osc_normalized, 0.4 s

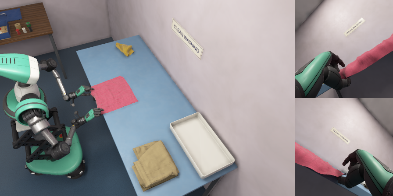R 496 -154 818, 91 0 -41, 41 0 91, 20, tips 15 23 124, 15 72 125, 7 44 74, -10 40 66, -21 39 59. L 489 116 795, 89 1 -46, -46 0 -89, 24, tips 15 -19 125, 15 -75 126, 6 -42 72, -10 -40 65, -21 -39 58. Base. Camera 359 -1272 2320, 28 57 -77, 91 -42 2

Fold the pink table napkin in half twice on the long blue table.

[0.000, 0.000, 0.000, 0.000, 0.000, 0.000, 0.59, 0.000, 0.000, 0.000, 0.000, 0.000, 0.000, 0.000, 0.000, 0.000, 0.000, 0.000, 0.000, 0.000, 0.000, 0.000, -0.018, 0.153, 0.024, -0.008, 0.095, -0.001, 0.40, 0.000, 0.010, 0.001, 0.001, -0.010, 0.000, 0.000, -0.005, 0.008, 0.000, -0.001, 0.009, 0.000, 0.000, 0.000, 0.000, 0.000, 0.000]
